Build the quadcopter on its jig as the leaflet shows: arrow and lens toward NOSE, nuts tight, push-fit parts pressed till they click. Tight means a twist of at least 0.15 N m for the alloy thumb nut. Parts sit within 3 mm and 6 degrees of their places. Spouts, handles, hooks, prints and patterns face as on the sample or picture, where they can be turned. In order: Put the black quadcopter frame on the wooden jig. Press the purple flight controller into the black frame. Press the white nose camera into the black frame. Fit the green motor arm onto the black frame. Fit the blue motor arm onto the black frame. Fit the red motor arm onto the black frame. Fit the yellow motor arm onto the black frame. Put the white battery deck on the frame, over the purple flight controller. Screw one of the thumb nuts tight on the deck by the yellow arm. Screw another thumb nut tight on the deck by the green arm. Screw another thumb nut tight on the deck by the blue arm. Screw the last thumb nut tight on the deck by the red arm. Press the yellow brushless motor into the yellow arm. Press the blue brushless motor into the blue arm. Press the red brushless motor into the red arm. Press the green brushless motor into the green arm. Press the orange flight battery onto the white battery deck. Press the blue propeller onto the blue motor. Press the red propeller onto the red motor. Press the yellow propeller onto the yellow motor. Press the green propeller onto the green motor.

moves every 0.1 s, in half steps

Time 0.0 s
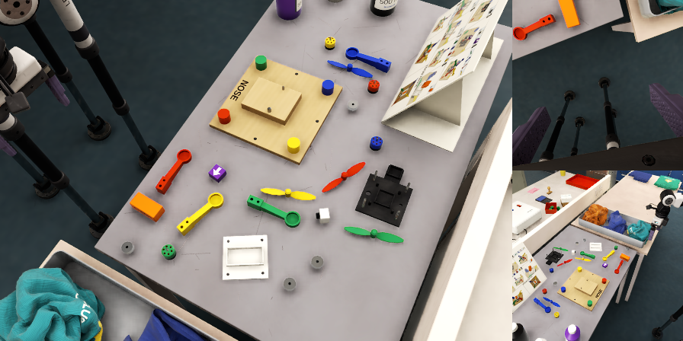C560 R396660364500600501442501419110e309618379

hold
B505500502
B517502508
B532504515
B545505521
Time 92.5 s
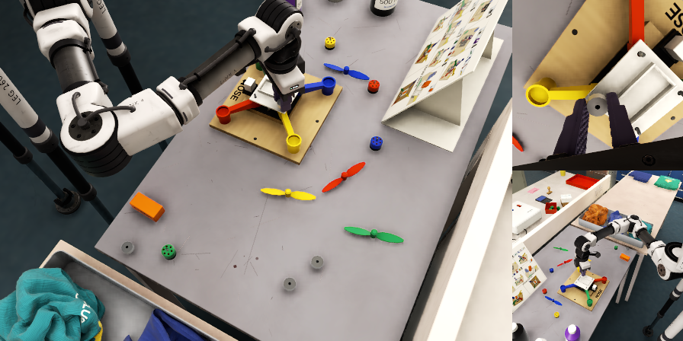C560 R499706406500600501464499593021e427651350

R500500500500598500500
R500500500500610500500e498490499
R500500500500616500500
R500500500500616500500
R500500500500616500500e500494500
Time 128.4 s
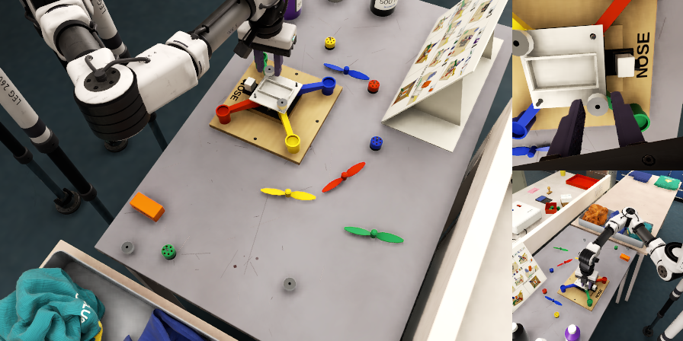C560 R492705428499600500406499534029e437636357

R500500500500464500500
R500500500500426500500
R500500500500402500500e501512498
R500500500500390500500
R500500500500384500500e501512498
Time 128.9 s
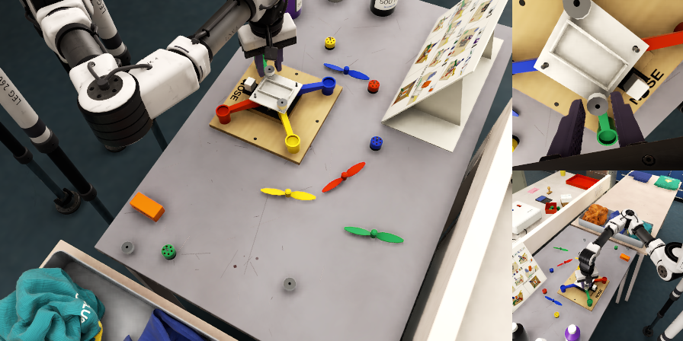C560 R492705428499600501409500457029e438639356

R500500500500384500500
R500500500498384499500
R500500500498384499500e501512498
R500500500499384502500
R500500500499384502500e501510498
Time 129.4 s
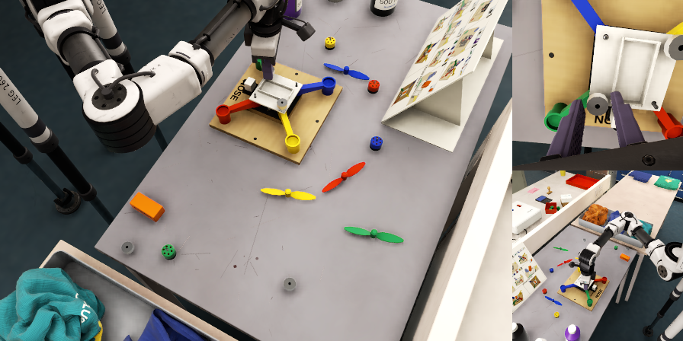C560 R492705428499600500495500400029e438643356

R500502500500384500500
R500500500500384500500e502510501
R500500500500384500500
R500500500500382500500e500504500
R500500500500382500500
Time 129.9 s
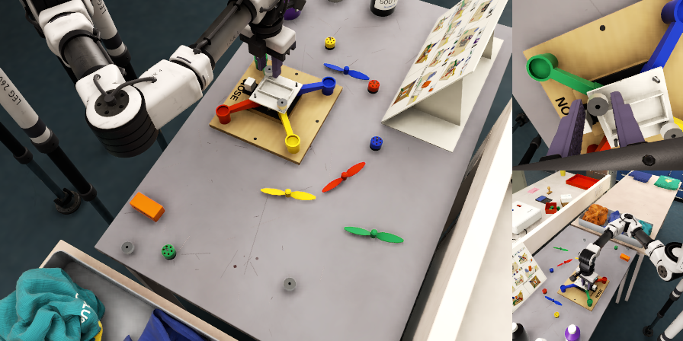C560 R492706428499600501586501450029e438646356

R501500498498384499500
R500500500500384500500e502508501
R500500500499384502500
R500500500500384500500e500504500
R500500500500384500500
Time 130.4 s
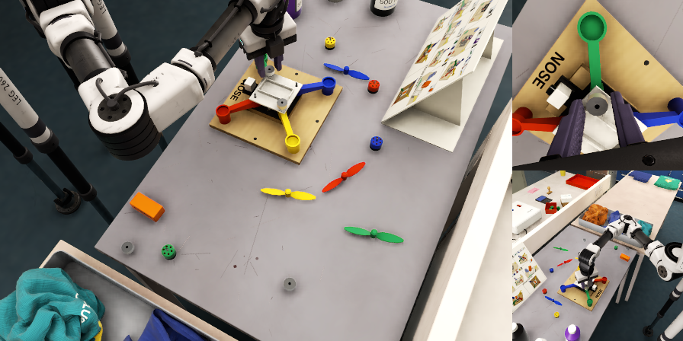C560 R492705428499600501585500553029e438648356

R498500499500384500500
R500500500500384500500e500504500
R500500500500384500500
R500500500500384500500e502508501
R500500500500382500500
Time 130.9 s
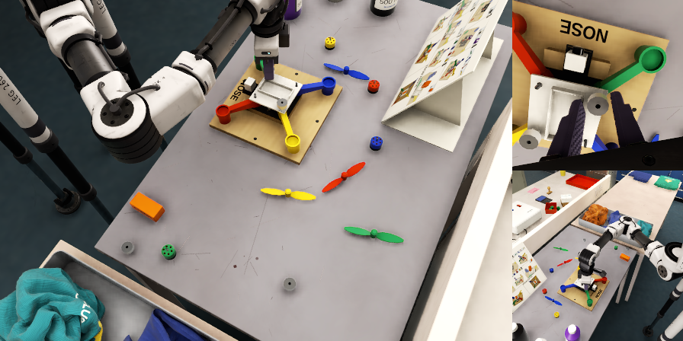C560 R492705428499600500493500600029e438651356

R500500500500384500500e500504500
R500502500500396500500
R500500500500414500470e500502500
R500500500500448500500
hold
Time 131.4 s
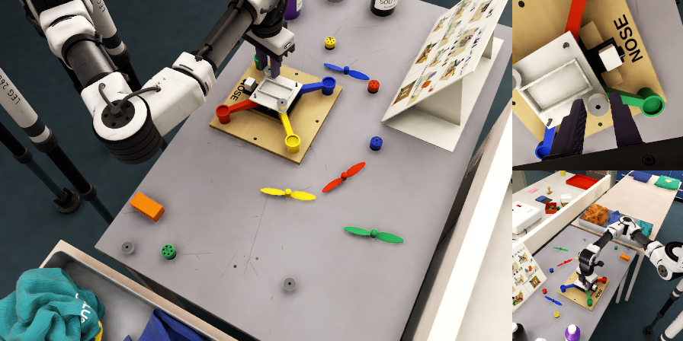C560 R492705428499600500427499569022e439651356

hold
R500500500500500500500
hold
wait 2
R500500500500536500500
R500500500500574500500
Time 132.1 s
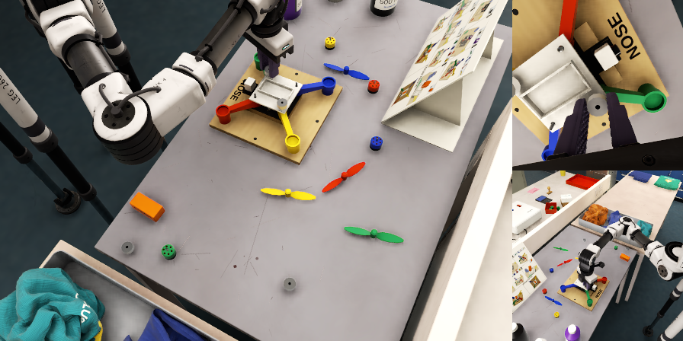C560 R492705428499600500441499581021e439652356

R500500500500598500500e498490499
R500500500500610500500
R501500498500616500500
R501500498500616500500e498490499
R501500498500616500500
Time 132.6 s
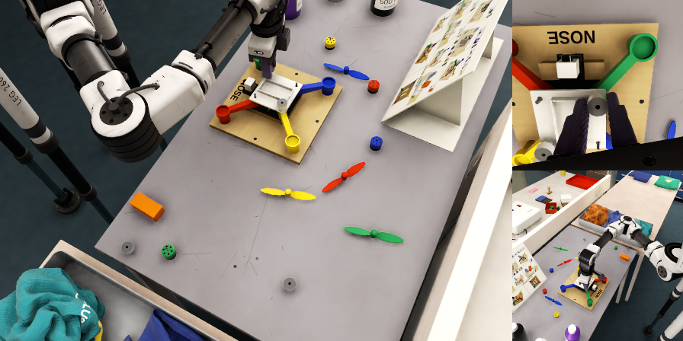C560 R492705428499600501539500592021e438650356

R503500499500618500500
R502500501498618499500e502490501
R501500498498616499500
R501500498498616499500e498486499
R501500498500616500500
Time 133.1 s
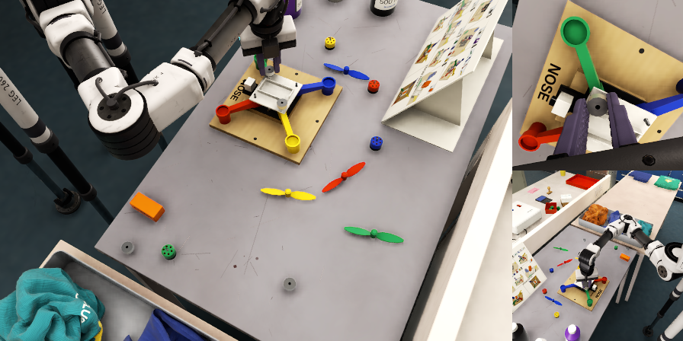C560 R492706428499600501600501508021e438648356

R501500498500616500500
R501500498498618499500e500490500
R501500498498618499500
R500500500500616500500e501484503
R500500500500616500500
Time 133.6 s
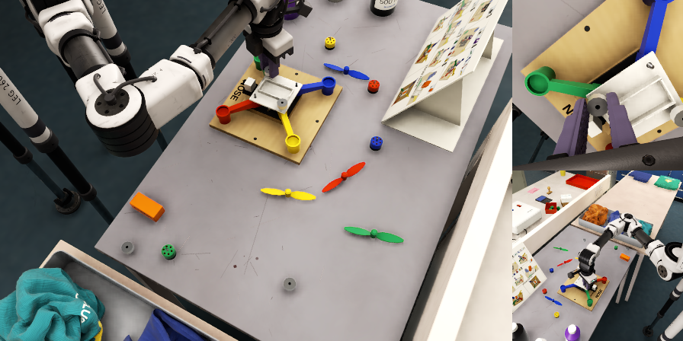C560 R492706428499600501554501416021e438645356

R500500500500616500500
R500500500500616500500e499484502
R500500500500616500500
R500500500500616500500
R500500500500616500500e501490503
